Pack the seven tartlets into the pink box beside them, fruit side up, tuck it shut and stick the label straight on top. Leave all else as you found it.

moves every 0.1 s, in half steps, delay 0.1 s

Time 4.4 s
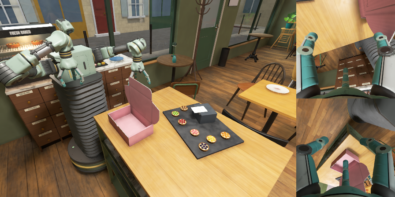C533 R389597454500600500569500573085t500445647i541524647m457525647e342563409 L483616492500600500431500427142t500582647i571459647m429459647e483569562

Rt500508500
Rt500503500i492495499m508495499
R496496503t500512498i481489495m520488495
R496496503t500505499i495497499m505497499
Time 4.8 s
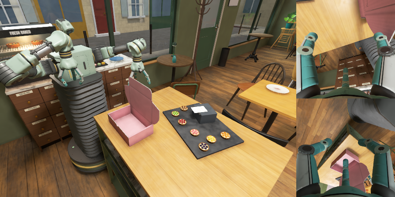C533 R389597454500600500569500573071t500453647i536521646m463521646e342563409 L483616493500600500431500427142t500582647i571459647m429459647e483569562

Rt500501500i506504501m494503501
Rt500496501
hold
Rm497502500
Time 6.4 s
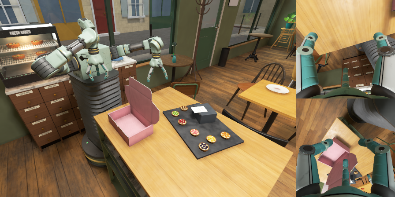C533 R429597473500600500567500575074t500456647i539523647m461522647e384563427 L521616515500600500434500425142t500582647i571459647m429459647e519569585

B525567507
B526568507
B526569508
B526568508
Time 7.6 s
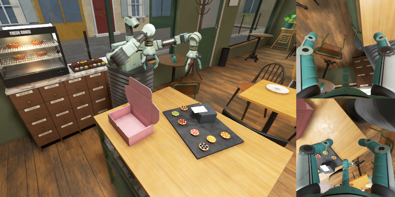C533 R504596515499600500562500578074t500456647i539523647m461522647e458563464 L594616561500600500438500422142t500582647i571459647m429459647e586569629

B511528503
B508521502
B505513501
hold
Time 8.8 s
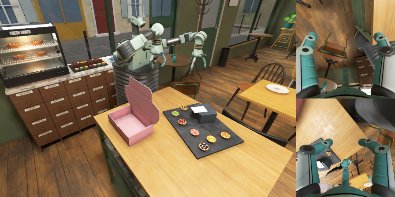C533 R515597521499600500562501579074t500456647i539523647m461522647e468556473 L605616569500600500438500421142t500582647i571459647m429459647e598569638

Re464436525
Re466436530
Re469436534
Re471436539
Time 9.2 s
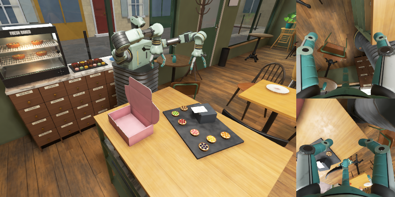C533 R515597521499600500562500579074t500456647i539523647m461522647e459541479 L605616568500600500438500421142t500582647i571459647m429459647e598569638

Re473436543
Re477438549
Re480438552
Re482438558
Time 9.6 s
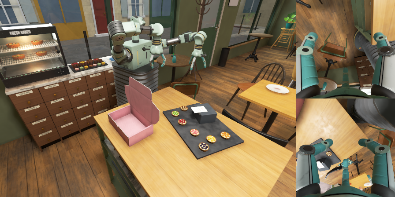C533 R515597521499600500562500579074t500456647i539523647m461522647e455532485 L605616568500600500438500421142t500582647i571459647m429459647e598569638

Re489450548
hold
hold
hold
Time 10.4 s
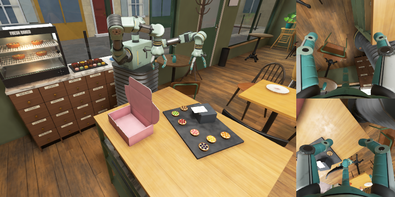C533 R517598517500600500561500579074t500456647i539523647m461522647e453525492 L605616569500600500438500421142t500582647i571459647m429459647e598569638

R531562435500464500500
R529558443498458499500
R523548451498454499500
R519538460498454499500
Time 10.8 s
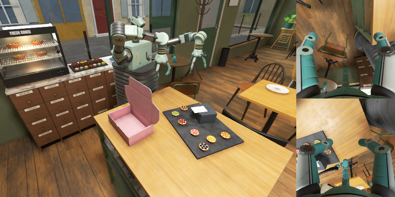C533 R524610504499600500538500592074t500456647i539523647m461522647e459534484 L605616568500600500438500421142t500582647i571459647m429459647e598569638

R516528466501454498500
R514522469501454498500
R514520471498454499500
R514518471498454499500
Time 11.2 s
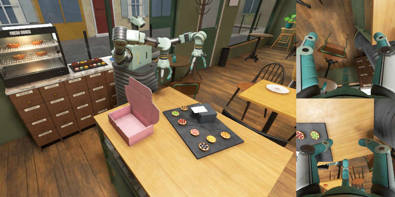C533 R527615499500600501513499599074t500456647i539523647m461522647e460538481 L605616568500600500438500421142t500582647i571459647m429459647e598569638

R514520471498456499500
R514522469500456500500
R514526469500454500500
R515528467500454500500
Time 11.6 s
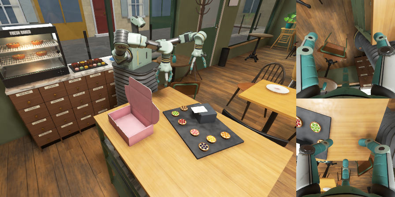C533 R530620492499600500481500598074t500456647i539523647m461522647e463543479 L605616568500600500438500421142t500582647i571459647m429459647e598569638

R516530466500454500500
R516530466498454499500
R516532466498454499500e518536484
R516532466501456498500e519542483
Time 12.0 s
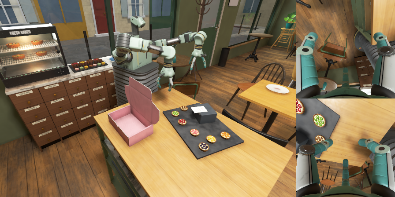C533 R533625487499600500457500590074t500456647i539523647m461522647e466546477 L605616568500600500438500421142t500582647i571459647m429459647e598569638

R518534462501456498500e521542483
R520536457500456500500
R523538451498454499500
R528540445498454499500
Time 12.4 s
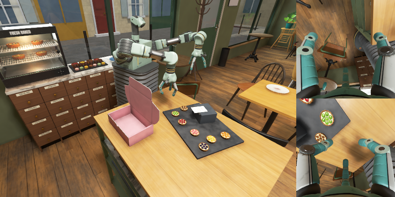C533 R537632479499600500433499574074t500456647i539523647m461522647e469553475 L605616568500600500438500421142t500582647i571459647m429459647e598569638

R533544434498460499500
R538548425500466500500
R539560421500480500500
R537570427
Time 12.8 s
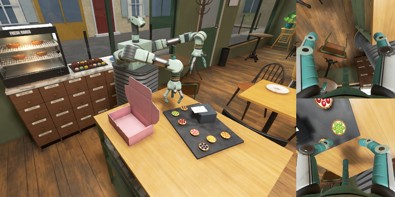C533 R545642465499600500416499555074t500456647i539523647m461522647e478563474 L605616568500600500438500421142t500582647i571459647m429459647e598569638

R526572448
R514562471
R505538489
R499518497
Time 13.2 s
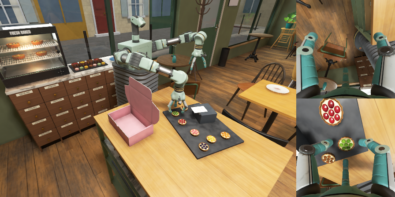C533 R549653457499600500416499554074t500456647i539523647m461522647e483571474 L605616568500600500438500421142t500582647i571459647m429459647e598569638

hold
hold
R499496502
hold
hold
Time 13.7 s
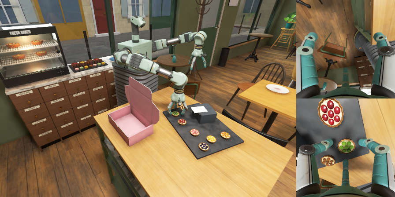C533 R549655457500600500416500554074t500456647i539523647m461522647e483573474 L605616568500600500438500421142t500582647i571459647m429459647e598569638

hold
hold
R495518506
R492538507
R492548507
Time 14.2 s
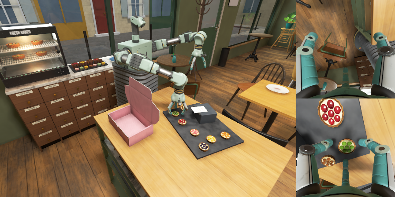C533 R549658458500600500416500554074t500456647i539523647m461522647e484575473 L605616569500600500438500421142t500582647i571459647m429459647e598569638

R494540504
R496522503
R496514503
hold
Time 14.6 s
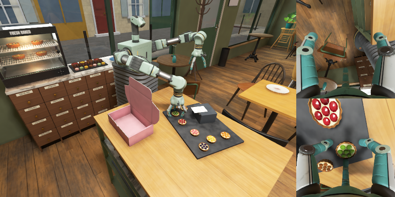C533 R548661458500600500416500554074t500456647i539523646m461522646e484577473 L605616569500600500438500421142t500582647i571459647m429459647e598569638

Ri499500501
Rm499500501
Rt500504500i496498501m503498501
R496506500t500512500i490494500m510494501
R496500498
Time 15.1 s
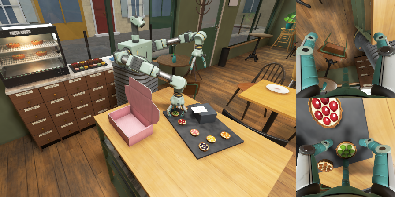C533 R548661458499600500416500554074t500456647i540523646m462523646e484577473 L605616569500600500438500421142t500582647i571459647m429459647e598569638

R496498498t500512500i489494500m510494500
Rt500505500i491495500m511493500
Rt500504500i496498500m505497500
Rt500500499i501500500m501499500
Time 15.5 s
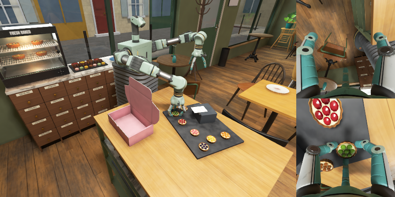C533 R549661458499600500416499554050t500469647i530517647m470518647e484577473 L605616568500600500438500421142t500582647i571459647m429459647e598569638

R496500500t500504499i496498499m504498499
Rt500507498i492495497m508496497
hold
R496494500
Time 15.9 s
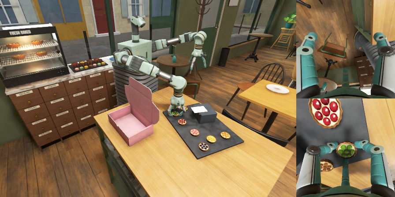C533 R548661458500600500416500554048t500470646i529517647m471516647e484577473 L605616569500600500438500421142t500582647i571459647m429459647e598569638

R494470499
R489440499
R474408494
R456390490e453450491
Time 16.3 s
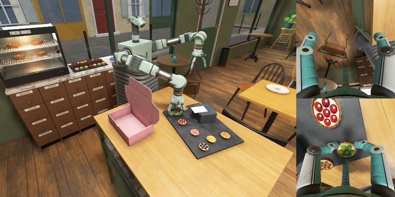C533 R548657457500600500416500554046t500471646i528516646m472516646e482574473 L605616568500600500438500421142t500582647i571459647m429459647e598569638

R441384484
R433386482
R431390478501498498500
R428392479
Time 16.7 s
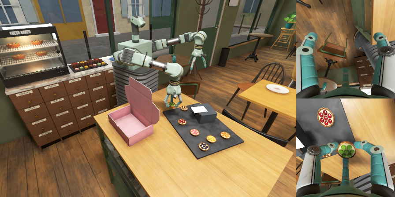C533 R539637455500600500416500554046t500471646i528516646m472516646e471564471 L605616569500600500438500421142t500582647i571459647m429459647e598569638

R427394481503496499500e434460500
R427392481e438464504
R427392481501496498500
R429390482501498498500
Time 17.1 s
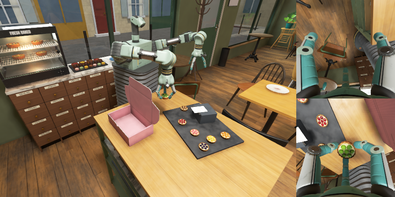C533 R526618450501600501415501553045t500471646i527516646m473516646e457555471 L605616568500600500438500421142t500582647i571459647m429459647e598569638

R432388486502496496500e455468512
R433386486504496497500
R431390483504494497500e465472514
R422398477504494497500e466472515
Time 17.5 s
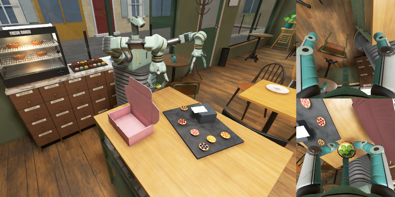C533 R512595447504600502414502550045t500472646i527516646m473516646e444546474 L605616568500600500438500421142t500582647i571459647m429459647e598569638

R409424468504494495500e456486508
R398452459503492495500e446504501
R388486452503492495500e436520494
R388514452503492495500e433538488
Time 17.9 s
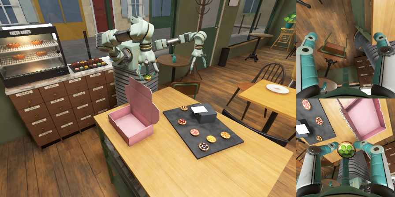C533 R495583440507600505412504547045t500472646i527515646m473516646e433546475 L605616568500600500438500421142t500582647i571459647m429459647e598569638

R402552463505492494500e432560481
R422582479505492494500
R445606499504492495500
R463616513503492495500
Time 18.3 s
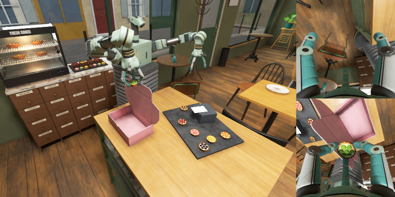C533 R480591434511599508410506543045t500472646i527515646m473516646e422555472 L605616568500600500438500421142t500582647i571459647m429459647e598569638

R475620526
R477620529502496496500
R479620530
R480618528
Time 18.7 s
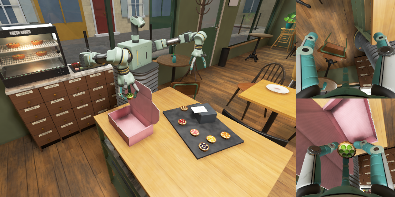C533 R473616437513599510408508539045t500472646i527515646m473516646e408574471 L605616568500600500438500421142t500582647i571459647m429459647e598569638

R485610526
R492594523
R497560516
R498526508i495496499m505497499
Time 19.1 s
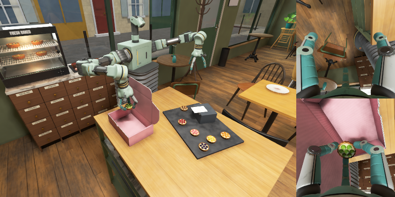C533 R471636441513599510408508539045t500472646i527515646m473516646e403583472 L605616568500600500438500421142t500582647i571459647m429459647e598569638

hold
hold
hold
hold
